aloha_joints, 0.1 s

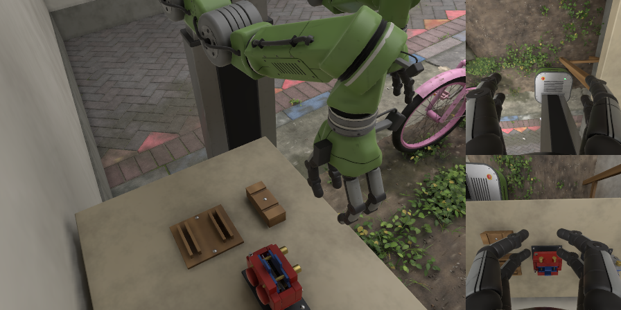R joints -9 40 25 46 122 145 128, 650 -105 158, 0 -1 -100, 100 7 0, 43, tips 18 -30 147, 18 29 147, -18 30 147, -18 -30 147. L joints -11 -33 90 56 120 147 -139, 440 132 127, 0 0 -100, 0 -100 0, 126, tips 18 74 147, 18 -74 147, -18 -74 147, -18 74 147. Torso joints 773. Base. Camera 953 -360 613, -71 21 -67, 38 92 -11
[-0.186, -0.578, 1.567, 0.972, 2.103, 2.569, -2.424, 1.00, 0.018, 0.074, 0.147, 0.018, -0.074, 0.147, -0.018, -0.074, 0.147, -0.018, 0.074, 0.147, -0.162, 0.707, 0.432, 0.804, 2.134, 2.523, 2.230, 0.34, 0.018, -0.030, 0.147, 0.018, 0.029, 0.147, -0.018, 0.030, 0.147, -0.018, -0.030, 0.147, 0.773, 0.000, 0.000, 0.000]

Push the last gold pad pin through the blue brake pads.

[-0.185, -0.579, 1.567, 0.973, 2.103, 2.569, -2.424, 1.00, 0.018, 0.074, 0.147, 0.018, -0.074, 0.147, -0.018, -0.074, 0.147, -0.018, 0.074, 0.147, -0.166, 0.718, 0.439, 0.791, 2.123, 2.539, 2.221, 0.34, 0.018, -0.029, 0.147, 0.018, 0.030, 0.147, -0.018, 0.029, 0.147, -0.018, -0.030, 0.147, 0.773, 0.000, 0.000, 0.000]
